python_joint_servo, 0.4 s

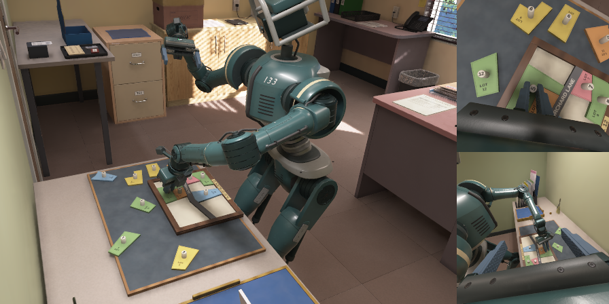R joints 10 61 38 125 -45 87 -35, 296 -255 434, 21 91 -35, 97 -17 15, 110. L joints 85 17 -114 96 -103 38 10, 429 -55 48, 11 -44 -89, -97 -25 0, 14. Torso joints 370. Base. Camera 787 1065 838, -41 -78 -48, -89 45 4
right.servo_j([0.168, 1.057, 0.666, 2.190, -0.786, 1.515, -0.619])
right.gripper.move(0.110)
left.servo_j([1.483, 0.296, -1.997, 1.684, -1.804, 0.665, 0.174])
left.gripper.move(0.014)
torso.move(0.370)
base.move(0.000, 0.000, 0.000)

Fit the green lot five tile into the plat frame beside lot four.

left.servo_j([1.481, 0.295, -1.997, 1.682, -1.806, 0.665, 0.174])
left.gripper.move(0.029)
